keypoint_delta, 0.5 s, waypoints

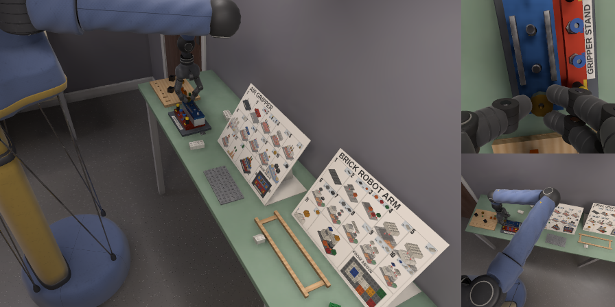R -167 904 1471, 1 100 0, -97 1 -26, 13, tips 0 -18 176, 15 18 178, -15 17 178. Base. Camera 1004, 2 65 76, 100 -4 0

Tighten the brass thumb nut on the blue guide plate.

R499499497483500477517500520t500514494i500490496m500490496 B500500500
